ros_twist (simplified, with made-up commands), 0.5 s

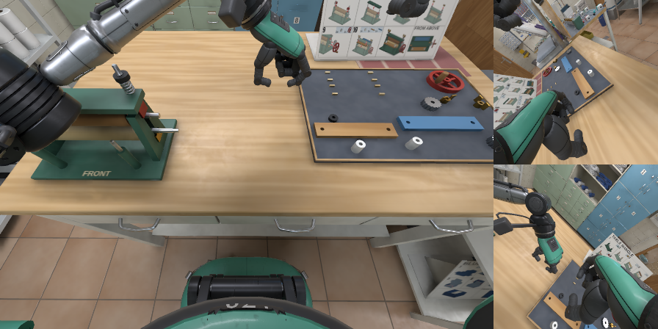R 463 -166 279, 1 0 -100, 98 18 1, 18, tips 16 23 107, 17 70 107, 6 43 74, -10 40 66, -21 39 60. L 533 -70 113, 0 -1 -100, 2 100 -1, 20, tips 17 -22 106, 17 -71 108, 6 -43 74, -10 -40 66, -21 -39 60. Base. Head 0 46. Camera 180 1 379, 50 0 -87, 0 -100 0

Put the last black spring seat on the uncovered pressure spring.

right_twist: {linear: {x: 0.000, y: -0.001, z: 0.000}, angular: {x: 0.00, y: 0.00, z: 0.00}}
right_gripper: {position: 0.019}
right_thumb: {thumb_x: 0.000, thumb_y: 0.000, thumb_z: 0.000}
right_index: {index_x: 0.000, index_y: 0.000, index_z: 0.000}
right_middle: {middle_x: 0.000, middle_y: 0.000, middle_z: 0.000}
right_ring: {ring_x: 0.000, ring_y: 0.000, ring_z: 0.000}
right_little: {little_x: 0.000, little_y: 0.000, little_z: 0.000}
left_twist: {linear: {x: 0.000, y: 0.000, z: 0.000}, angular: {x: 0.00, y: 0.00, z: 0.00}}
left_gripper: {position: 0.020}
left_thumb: {thumb_x: 0.000, thumb_y: 0.000, thumb_z: 0.000}
left_index: {index_x: 0.000, index_y: 0.000, index_z: 0.000}
left_middle: {middle_x: 0.000, middle_y: 0.000, middle_z: 0.000}
left_ring: {ring_x: 0.000, ring_y: 0.000, ring_z: 0.000}
left_little: {little_x: 0.000, little_y: 0.000, little_z: 0.000}
cmd_vel: {linear: {x: -0.003, y: -0.241}, angular: {z: 0.008}}
head: {pan: 0.00, tilt: 0.00}
